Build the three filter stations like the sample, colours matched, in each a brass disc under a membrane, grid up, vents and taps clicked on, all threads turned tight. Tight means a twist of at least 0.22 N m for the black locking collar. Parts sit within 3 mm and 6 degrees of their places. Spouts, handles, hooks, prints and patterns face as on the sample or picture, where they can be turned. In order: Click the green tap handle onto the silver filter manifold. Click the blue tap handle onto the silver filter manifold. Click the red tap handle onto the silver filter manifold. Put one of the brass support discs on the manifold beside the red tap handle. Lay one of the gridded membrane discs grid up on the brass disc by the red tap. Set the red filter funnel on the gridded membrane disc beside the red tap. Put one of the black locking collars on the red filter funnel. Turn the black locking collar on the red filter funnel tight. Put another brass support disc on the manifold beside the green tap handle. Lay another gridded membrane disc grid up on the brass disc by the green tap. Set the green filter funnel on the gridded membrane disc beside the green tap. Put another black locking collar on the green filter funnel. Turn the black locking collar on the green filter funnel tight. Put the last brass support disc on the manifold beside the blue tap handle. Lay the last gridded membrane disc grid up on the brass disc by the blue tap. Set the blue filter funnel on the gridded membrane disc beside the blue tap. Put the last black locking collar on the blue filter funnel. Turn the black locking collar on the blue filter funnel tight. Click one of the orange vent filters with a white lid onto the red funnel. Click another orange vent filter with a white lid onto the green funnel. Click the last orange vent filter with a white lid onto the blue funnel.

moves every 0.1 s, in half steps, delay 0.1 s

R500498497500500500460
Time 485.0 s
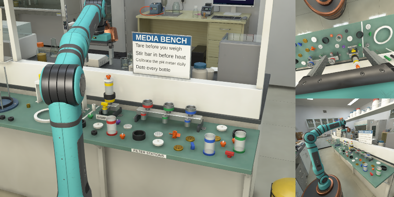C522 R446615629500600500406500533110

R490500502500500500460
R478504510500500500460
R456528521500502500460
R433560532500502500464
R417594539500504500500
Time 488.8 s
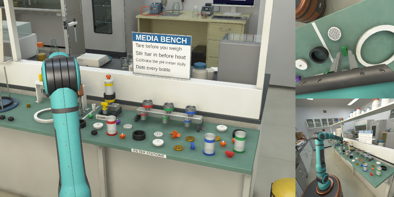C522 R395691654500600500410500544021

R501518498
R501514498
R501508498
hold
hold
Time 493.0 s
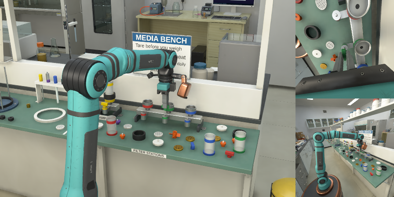C522 R520671634500600500535500593011

hold
hold
hold
R496498499
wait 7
R496514499
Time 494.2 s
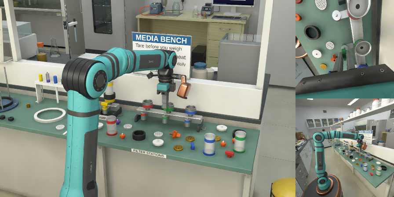C522 R520672634500600500535500594011

R496528499
R496534499
R498528499
R498522499
R498520499
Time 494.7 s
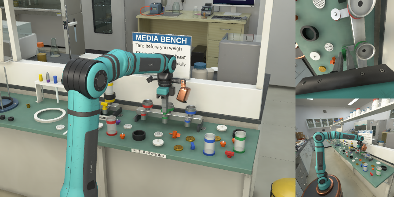C522 R520677634500600500535500594011

hold
R498506499
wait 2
R498510499
R498522499
R498530499
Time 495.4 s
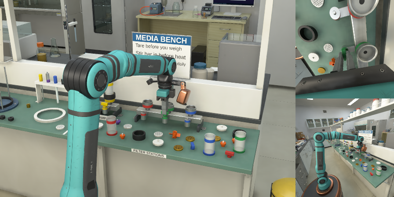C522 R520679634500600500535500594011

R498536499
R498538499
R498534499
R498526499
R498516499
R498504499
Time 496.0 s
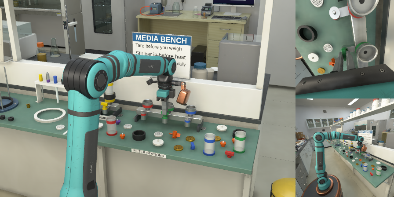C522 R520679634500600500535500593011

R498494499
R498492499
hold
hold
R498492499500500500510
hold
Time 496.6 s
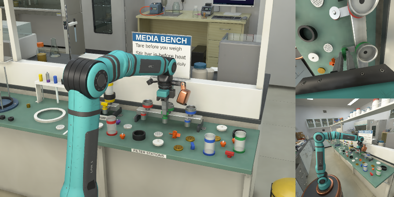C522 R520679634500600500536500593011

hold
hold
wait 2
R498466499
R498434499
R500398494500504500500
